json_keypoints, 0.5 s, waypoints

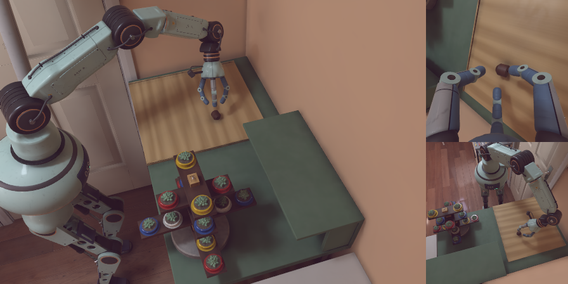R 555 191 84, -2 -53 -85, 6 84 -53, 48, tips 0 -32 147, 28 16 147, -28 16 147. Base. Camera 473 -899 1130, 4 65 -76, 99 -11 -4
{"arm": {"points": [557.6, 254.4, 185.7, 552.7, 161.7, 102.4, 556.7, 219.3, 66.0], "thumb": [0.0, -31.8, 146.9], "index": [28.2, 16.0, 146.7], "middle": [-27.8, 16.4, 147.0]}, "base": [0.0, 0.0, 0.000]}

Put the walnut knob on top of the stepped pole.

{"arm": {"points": [584.7, 173.0, 207.0, 550.0, 135.6, 93.1, 574.5, 198.9, 85.4], "index": [28.2, 16.3, 146.8], "middle": [-27.6, 15.9, 147.0]}}
